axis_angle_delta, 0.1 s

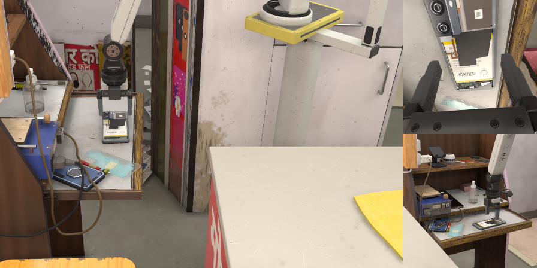R 442 -302 49, 0 0 -100, -75 66 0, 68. Camera 1336 716 798, -67 -53 -52, -65 76 5

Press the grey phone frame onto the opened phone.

position: -2.9 -2.6 4.2; rotation: -0.50 0.04 0.87 0.1
